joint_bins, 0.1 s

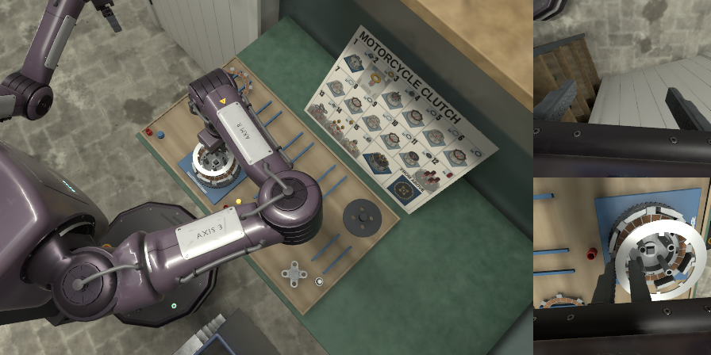R joints 94 35 -110 107 -72 -2 81, 435 -130 111, 0 0 -100, -98 18 0, 15. L joints 25 12 8 86 18 -114 -59, 545 371 126, 0 0 -100, 50 87 0, 110. Torso joints 829. Base. Camera 221 -412 1056, 21 15 -97, 60 -80 1

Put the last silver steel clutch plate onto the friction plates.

128 127 128 128 128 128 128 0 128 128 128 128 128 128 128 255 128 128 128 128
